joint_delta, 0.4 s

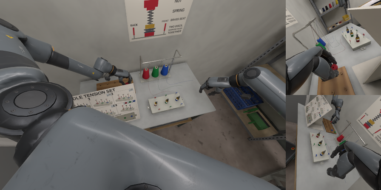R joints 35 68 -42 104 102 -62 -52, 531 -229 222, -1 -1 -100, 15 99 -1, 21, tips 17 20 123, 26 72 125, 6 44 75, -13 40 67. L joints 72 86 -126 105 14 18 65, 456 294 136, -12 -15 -98, -70 71 -3, 17, tips 17 -30 123, 25 -64 125, 6 -62 124, -14 -43 56. Torso joints 857. Base. Head 22 62. Camera 110 24 742, 44 17 -88, 37 -93 0

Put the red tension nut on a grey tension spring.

R499501500501500500500499t500500500i500500500m500500500r500500500 L532464558634530269621485t501488497i499508498m500505498r500500500 B500500500
